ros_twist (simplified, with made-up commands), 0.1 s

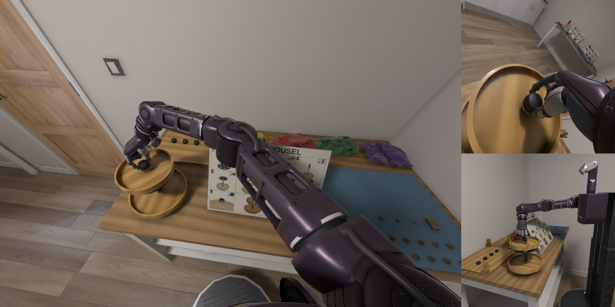R 551 175 220, 0 0 -100, 1 100 0, 10, tips 0 24 105, 27 55 106, 5 37 59, -8 35 52, -18 34 47. Base. Head -16 46. Camera 129 -23 630, 67 -19 -72, -28 -96 0

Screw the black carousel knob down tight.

twist: {linear: {x: 0.000, y: 0.000, z: 0.000}, angular: {x: 0.00, y: 0.00, z: 0.00}}
gripper: {position: 0.000}
thumb: {thumb_x: 0.019, thumb_y: -0.001, thumb_z: -0.009}
index: {index_x: -0.023, index_y: 0.012, index_z: 0.000}
middle: {middle_x: 0.000, middle_y: 0.000, middle_z: 0.000}
ring: {ring_x: 0.000, ring_y: 0.000, ring_z: 0.000}
little: {little_x: 0.000, little_y: 0.000, little_z: 0.000}
cmd_vel: {linear: {x: 0.000, y: 0.000}, angular: {z: 0.00}}
head: {pan: 0.00, tilt: 0.00}
